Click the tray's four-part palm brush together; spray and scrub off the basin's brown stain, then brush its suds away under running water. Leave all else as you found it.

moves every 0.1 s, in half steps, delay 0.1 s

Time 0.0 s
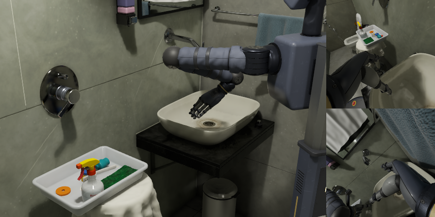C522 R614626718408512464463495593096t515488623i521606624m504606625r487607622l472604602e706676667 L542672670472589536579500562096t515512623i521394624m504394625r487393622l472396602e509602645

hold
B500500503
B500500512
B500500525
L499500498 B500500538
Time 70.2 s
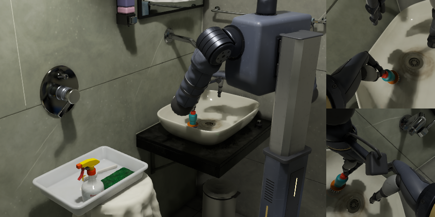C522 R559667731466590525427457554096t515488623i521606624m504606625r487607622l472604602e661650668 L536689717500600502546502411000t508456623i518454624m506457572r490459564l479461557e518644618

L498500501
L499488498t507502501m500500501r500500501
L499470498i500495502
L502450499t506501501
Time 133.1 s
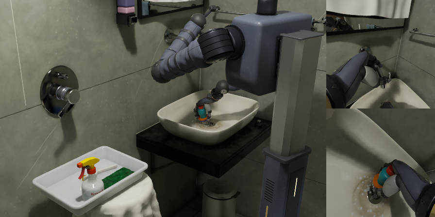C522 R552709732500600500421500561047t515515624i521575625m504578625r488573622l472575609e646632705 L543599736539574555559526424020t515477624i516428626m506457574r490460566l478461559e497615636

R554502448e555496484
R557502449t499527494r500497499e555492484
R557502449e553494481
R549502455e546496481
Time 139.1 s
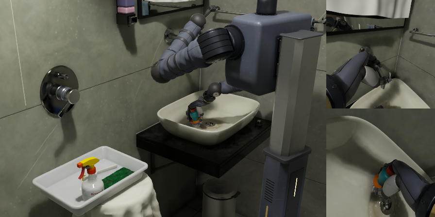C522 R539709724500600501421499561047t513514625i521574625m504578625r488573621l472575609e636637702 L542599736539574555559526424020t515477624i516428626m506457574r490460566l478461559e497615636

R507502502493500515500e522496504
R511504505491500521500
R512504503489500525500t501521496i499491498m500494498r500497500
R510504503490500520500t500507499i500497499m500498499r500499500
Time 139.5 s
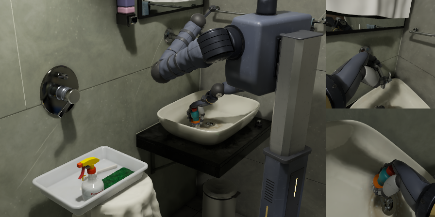C522 R540709724492600498421495561047t513514625i521574625m504578625r488573621l472575609e640637702 L542599736539574555559526424020t515477624i516428626m506457574r490460566l478461559e497615636

R507502502494500512500t500499500i500501500m500501500r500501500l500501500
R504502502498500507500t500498500i500502500m500502500r500502500l500503500
Rt500497500i500503500m500503500r500504500l500504500
Rt500497500i500504500m500504500r500505500l500505500
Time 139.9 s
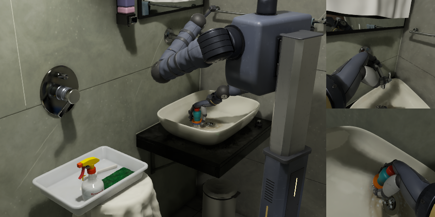C522 R541710724479597492422489561051t513512625i521576625m504580625r487574622l472576609e644636701 L542599736539574555559526424020t515477624i516428626m506457574r490460566l478461559e497615636

Rt501490499i500512500m500511500r500514500l500513499
Rt501492500m500508501r500513500l500512499
Rt501496500
hold
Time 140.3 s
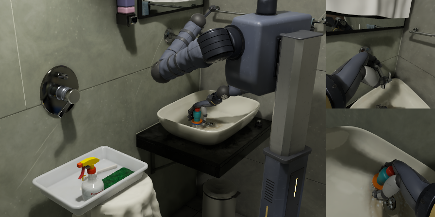C522 R541710725479597492422488561070t514504624i521587625m504589625r487587622l472590609e644637701 L542599736539574555559526424020t515477624i516428626m506457574r490460566l478461559e497615636

Ri500501500
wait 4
R500498500502500496500
R501496502505500489500
R501492504507500482500
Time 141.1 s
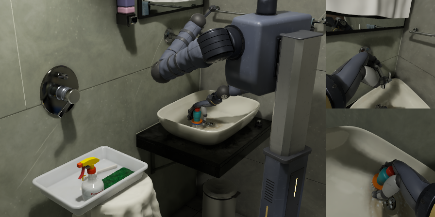C522 R541710725480598492422489561071t515503624i521589625m504590626r487590622l472591608e644636701 L542599736539574555559526424020t515477624i516428626m506457574r490460566l478461559e497615636

R502488506506500478500
R502488503507500480500
R502490503505500484500
R502496503503500488500
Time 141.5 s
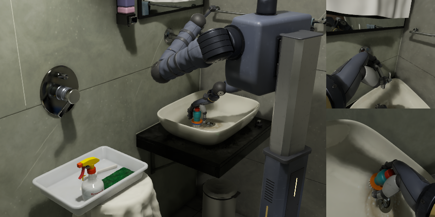C522 R542708726492600497421496561071t515503624i521589625m504590626r487590622l472591608e641635703 L542599736539574555559526424020t515477624i516428626m506457574r490460566l478461559e497615636

R500496503502500493500
hold
hold
hold
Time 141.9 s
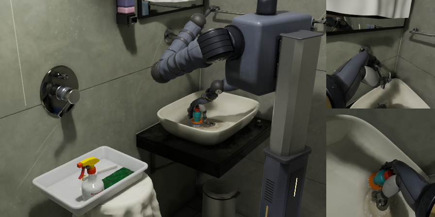C522 R542707726500600499421500561071t515503624i521589625m504590626r487590622l472591608e639634704 L542599736539574555559526424020t515477624i516428626m506457574r490460566l478461559e497615636

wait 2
Re500506493
Re501522474
Re501534460
Re499538454
R500500500502500499500e496538451
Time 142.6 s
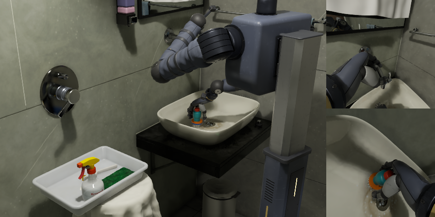C522 R542707726500600499421500561071t515503624i521589625m504590626r487590622l472591608e639638699 L542599736539574555559526424020t515477624i516428626m506457574r490460566l478461559e497615636

Re492536449
Re490534448
Re486532446
Re482530444
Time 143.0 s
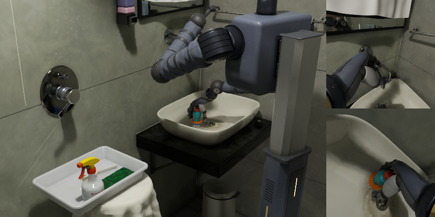C522 R542707726500600500421500561071t515503624i521589625m504590626r487590622l472591608e638646689 L542599736539574555559526424020t515477624i516428626m506457574r490460566l478461559e497615636

Re480526445
R502500499
hold
hold
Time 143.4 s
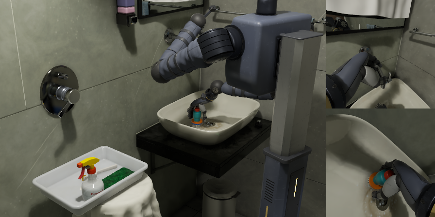C522 R542707726500600499421500561071t515503624i521589625m504590626r487590622l472591608e635651679 L542599736539574555559526424020t515477624i516428626m506457574r490460566l478461559e497615636

hold
hold
R499502498t500501500
R499504498i500499500r500499500l501499500
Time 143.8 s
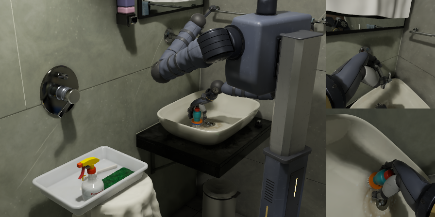C522 R543707726500600500421500561071t515503624i521589625m504590626r487590622l472591608e635651679 L542599736539574555559526424020t515477624i516428626m506457574r490460566l478461559e497615636

R498506497t501506500i500496500m500499499
R498506497t500504500m500497499r500497500l500495501
R498506497t500511500i500489500m500489500r500489500l500493501
Rt500510500i500494500m500488500r500488500l500494500
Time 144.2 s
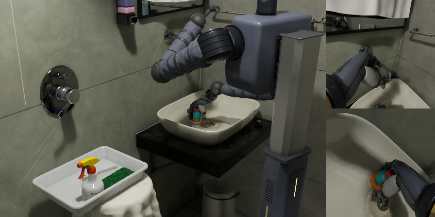C522 R542708726500600500421500561065t515508624i521586625m504588625r487588622l473589609e634651678 L542599736539574555559526424020t515477624i516428626m506457574r490460566l478461559e497615636

Rt500504500i500495500m500495500r500495500l500496500
Rt500499500i500499500r500496500l500494500
Rt501509499i500495500m500498500r500497500
Rt501519497i500491499m500495499
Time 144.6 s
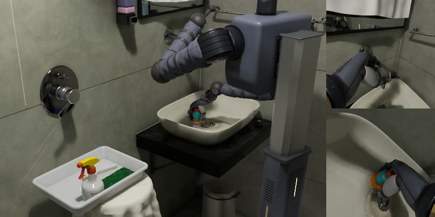C522 R542709726500600500421500561055t515511624i521581625m504580625r487577622l473579609e634651678 L542599736539574555559526424020t515477624i516428626m506457574r490460566l478461559e497615636

Rt502525496i500487499m500493499
hold
Rt501524496i499484498m500490498r500497500l500497500
hold
hold
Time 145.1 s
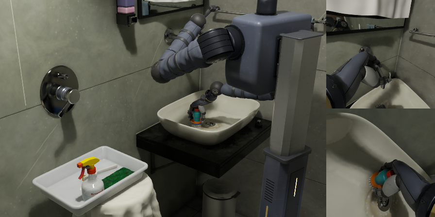C522 R542709726500600500421500561051t515515624i521581626m504580625r487575622l473577609e634651678 L542599736539574555559526424020t515477624i516428626m506457574r490460566l478461559e497615636

hold
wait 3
R509502479
R522504459
R537504453
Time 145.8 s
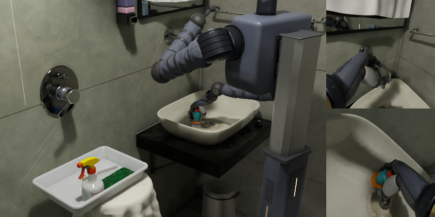C522 R543709723500600500421500561051t515515624i521580626m504580625r488573622l473575609e635652677 L542599736539574555559526424020t515477624i516428626m506457574r490460566l478461559e497615636

R550502456
R559502465
R564504478
R566504492
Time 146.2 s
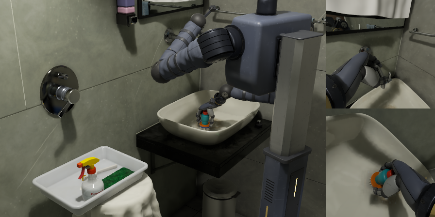C522 R554709715500600500421500561051t515515624i521580626m504580625r488573622l473575609e646653671 L542599736539574555559526424020t515477624i516428626m506457574r490460566l478461559e497615636

R567502503
R566502519
R562504531
R554502540
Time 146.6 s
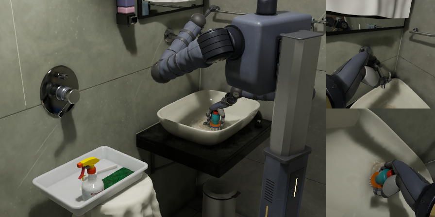C522 R566709716500600500421500561051t515515624i521580626m504580625r488573622l473575609e659650670 L542599736539574555559526424020t515477624i516428626m506457574r490460566l478461559e497615636

R546502550
R535502559
R526502563
R513502565
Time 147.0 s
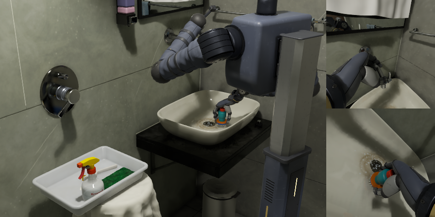C522 R576709727500600500421500561051t515515624i521580626m504579625r487573622l473575609e665646676 L542599736539574555559526424020t515477624i516428626m506457574r490460566l478461559e497615636

R501502569
R485502565
R475502560
R460502551
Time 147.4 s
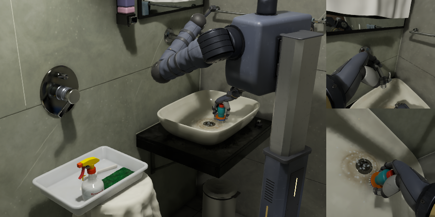C522 R575709741500600500421500561051t515515624i521580626m504579625r487573622l473575609e662643685 L542599736539574555559526424020t515477624i516428626m506457574r490460566l478461559e497615636

R450502544
R442502530
R436502517
R434502501
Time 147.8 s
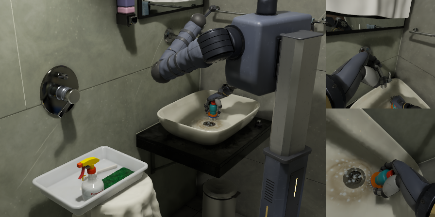C522 R564709750500600500421500561050t515514624i521580625m504579625r487573622l473575609e650643691 L542599736539574555559526424020t515477624i516428626m506457574r490460566l478461559e497615636

R435502488
R437502474
R442502465
R453502455
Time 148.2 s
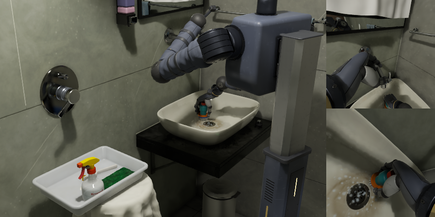C522 R551709746500600500421500561050t514514624i521579625m504579625r487573622l473575609e638645691 L542599736539574555559526424020t515477624i516428626m506457574r490460566l478461559e497615636

R460502445
R471502440
R483502436
R496502434
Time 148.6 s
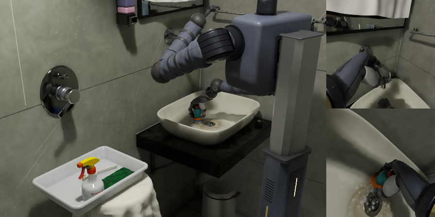C522 R543709735500600500421500561050t514514624i521580625m504579625r487573622l473575609e633648686 L542599736539574555559526424020t515477624i516428626m506457574r490460566l478461559e497615636

R508502433
R523502436
R536502441
R550502454
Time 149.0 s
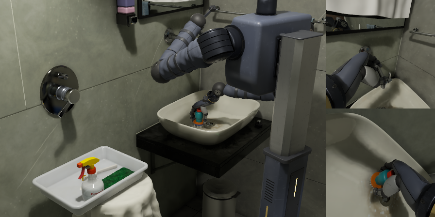C522 R545709721500600500421500561050t514514624i521580625m504579625r487573622l473575609e638652678 L542599736539574555559526424020t515477624i516428626m506457574r490460566l478461559e497615636

R559502465
R565502477
R569502492
R569502507
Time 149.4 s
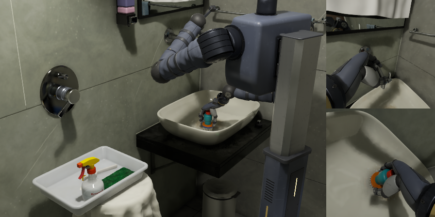C522 R558709715500600500421500561050t514514624i521580625m504579625r487573622l473575609e650652672 L542599736539574555559526424020t515477624i516428626m506457574r490460566l478461559e497615636

R566502519
R561502532
R556502543
R548504552
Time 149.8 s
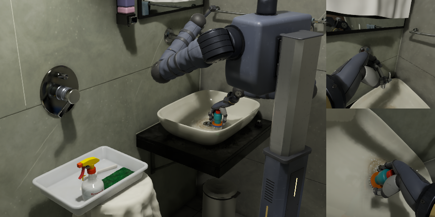C522 R569709719500600500421500561051t515514624i521580626m504579625r487573622l473575609e662648673 L542599736539574555559526424020t515477624i516428626m506457574r490460566l478461559e497615636

R537502557
R524502564
R513502569
R498502568
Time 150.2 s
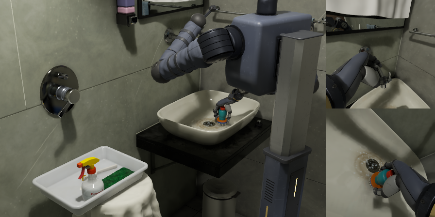C522 R577709732500600500421500561051t515514624i521580625m504579625r487573622l473575609e666644680 L542599736539574555559526424020t515477624i516428626m506457574r490460566l478461559e497615636

R485502565
R474502556
R470500544
R480500524
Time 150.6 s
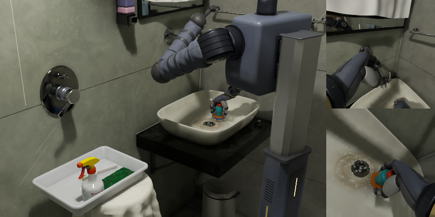C522 R573709745500600500421500561051t515514624i521580625m504579625r487573622l473575609e659642688 L542599736539574555559526424020t515477624i516428626m506457574r490460566l478461559e497615636

R491502509
hold
hold
R481502511
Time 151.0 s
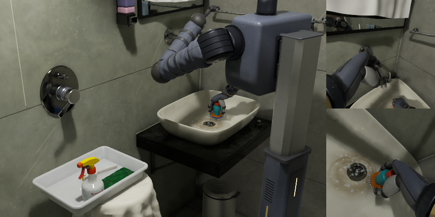C522 R571709747500600500421500561050t515514624i521580626m504579625r487573622l473575609e655642690 L542599736539574555559526424020t515477624i516428626m506457574r490460566l478461559e497615636

R460502519
R441502518
R434502508
R433502492
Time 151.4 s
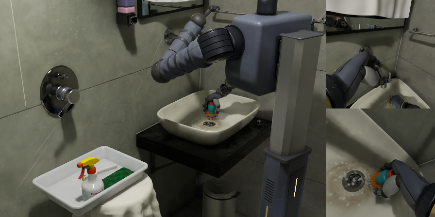C522 R562709750500600500421500561050t515514624i521580625m504579625r487573622l473575609e648643692 L542599736539574555559526424020t515477624i516428626m506457574r490460566l478461559e497615636

R435502478
R441502466
R448502456
R457502445
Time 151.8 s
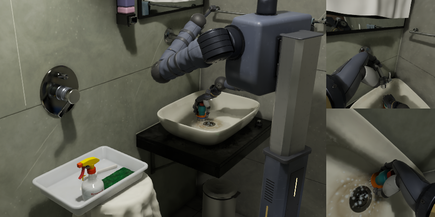C522 R550709746500600500421500561050t514514624i521580625m504579625r487573622l473575609e636645691 L542599736539574555559526424020t515477624i516428626m506457574r490460566l478461559e497615636

R468502436
R483502433
R497504431
R509504431
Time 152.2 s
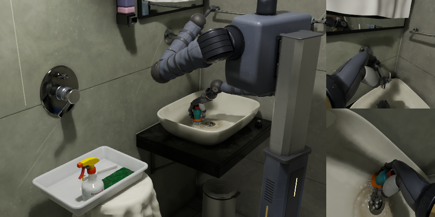C522 R543709732500600500421500561050t514514624i521580625m504579625r487573622l473575609e634648685 L542599736539574555559526424020t515477624i516428626m506457574r490460566l478461559e497615636

R523504434
R540504443
R552504452e562502472
R562504467e567496481
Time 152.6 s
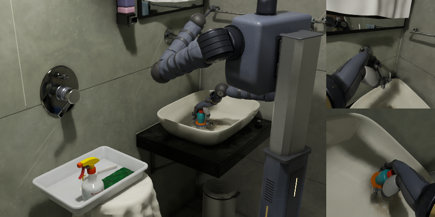C522 R549709719500600500421500561050t514514624i521580625m504579625r487573622l473575609e641652677 L542599736539574555559526424020t515477624i516428626m506457574r490460566l478461559e497615636

R569504479e568492485
R571504495e567486493
R571504510e564480503
R569504527e558476512
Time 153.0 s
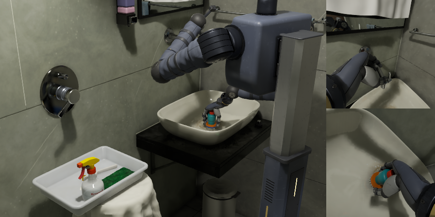C522 R562709716500600500421500561050t514514624i521580625m504579625r487573622l473575609e655650674 L542599736539574555559526424020t515477624i516428626m506457574r490460566l478461559e497615636

R561504537e549474519
R554504547t502525495i498485497m502491498e536474526
R547502557e526474533
R533502565e513478538
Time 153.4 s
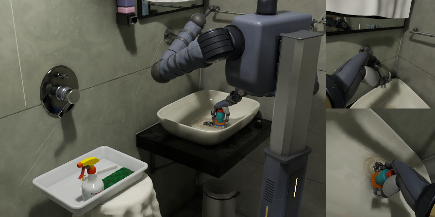C522 R573709722500600500421500561051t515514624i521580625m504579625r487573622l473575609e665645678 L542599736539574555559526424020t515477624i516428626m506457574r490460566l478461559e497615636

R518502569e498482538
R503502569e484486539
R491502569e471490538
R475502565e457494536
